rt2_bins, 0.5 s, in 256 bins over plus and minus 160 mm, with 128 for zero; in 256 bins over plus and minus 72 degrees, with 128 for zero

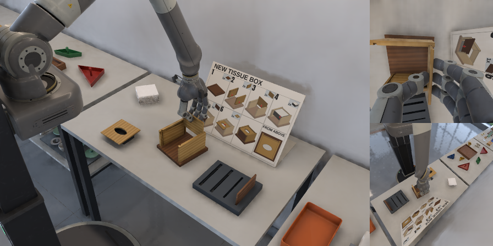R 592 -86 144, 8 -1 -100, 100 -5 8, 0, tips 0 -14 175, 30 9 177, 0 9 178, -30 9 177. Base. Camera -181 -874 974, 53 58 -62, 74 -68 0

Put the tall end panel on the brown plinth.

0 128 129 90 128 128 128 255 128 128 128 128 128 128 128 128 128 128 128 128 128 128 128
